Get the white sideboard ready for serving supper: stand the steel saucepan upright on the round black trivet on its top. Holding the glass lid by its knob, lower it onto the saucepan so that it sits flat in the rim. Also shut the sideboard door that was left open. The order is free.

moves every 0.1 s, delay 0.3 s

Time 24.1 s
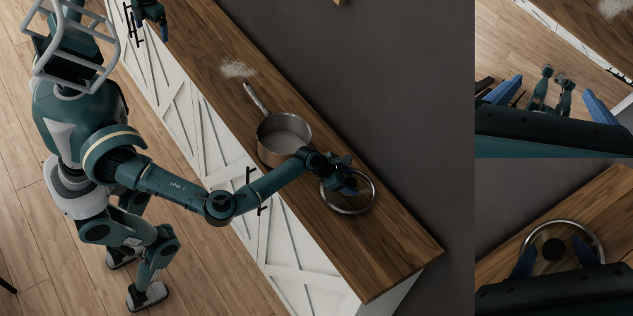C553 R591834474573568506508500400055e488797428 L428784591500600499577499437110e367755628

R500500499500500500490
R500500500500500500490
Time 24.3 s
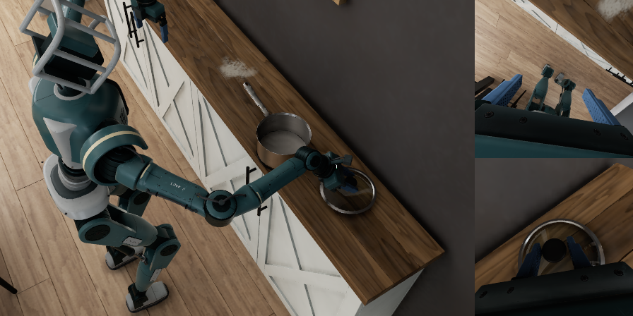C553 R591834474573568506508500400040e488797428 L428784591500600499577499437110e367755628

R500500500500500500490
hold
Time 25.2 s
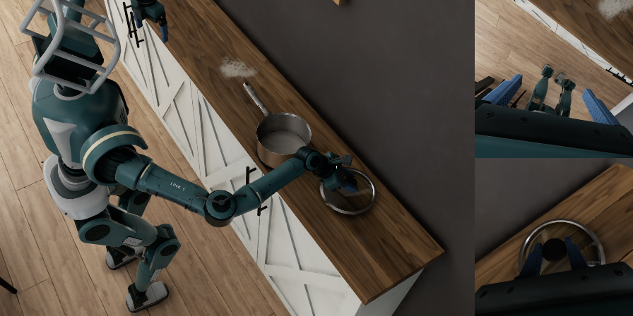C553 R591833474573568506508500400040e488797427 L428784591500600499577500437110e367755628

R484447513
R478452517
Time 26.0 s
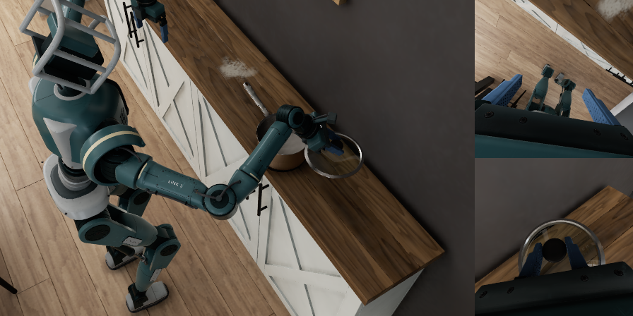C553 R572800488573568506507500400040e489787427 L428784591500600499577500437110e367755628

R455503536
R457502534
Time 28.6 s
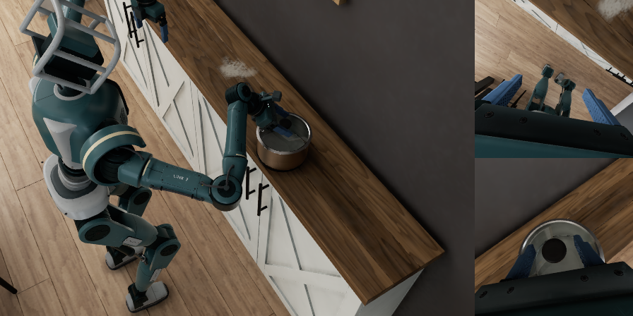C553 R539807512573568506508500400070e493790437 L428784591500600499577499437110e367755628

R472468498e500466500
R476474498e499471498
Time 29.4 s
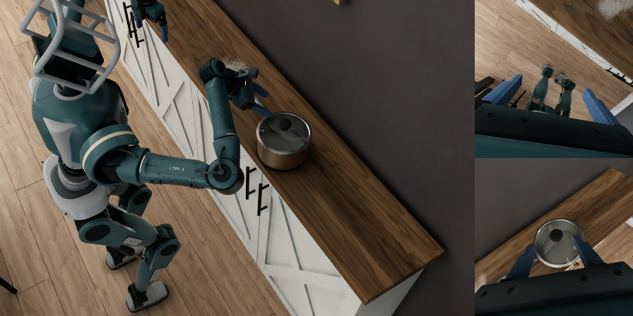C553 R523785511573568505508500400070e493773437 L428784591500600499577499437110e367755628

hold
hold
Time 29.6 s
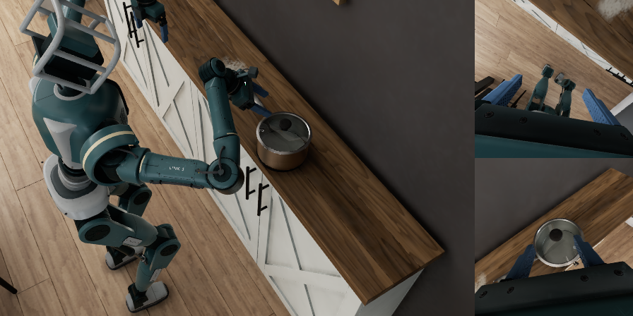C553 R523785511573568505508500400070e493773437 L428784591500600499577499437110e367755628

hold
hold
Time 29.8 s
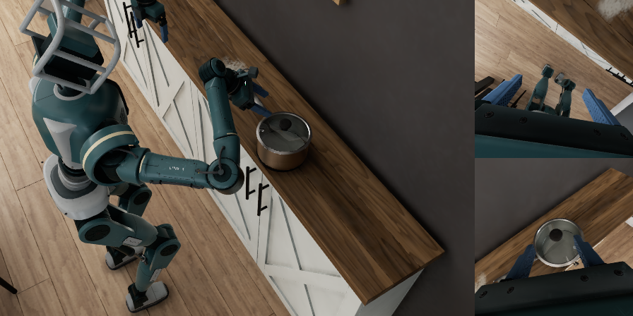C553 R523785511573568505508500400070e493773437 L428784591500600499577499437110e367755628

hold
hold
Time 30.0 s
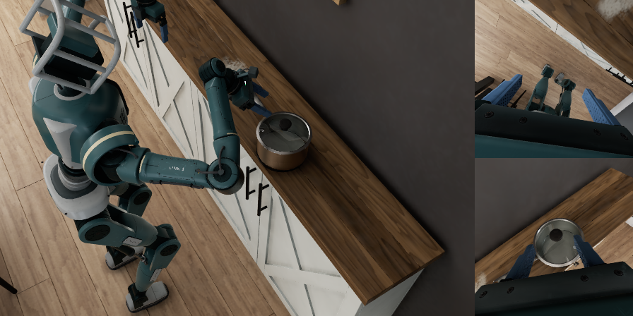C553 R523785511573568505508500400070e493773437 L428784591500600499577499437110e367755628

hold
hold
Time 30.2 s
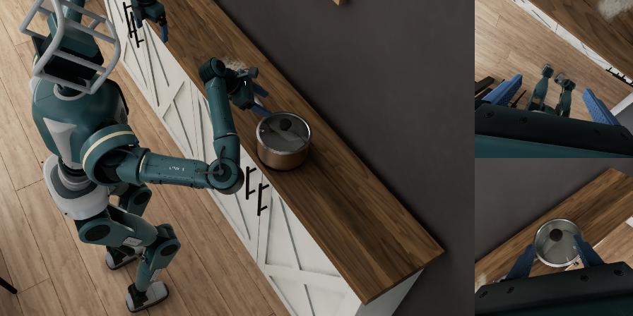C553 R523785511573568505508500400070e493773437 L428784591500600499577499437110e367755628

done
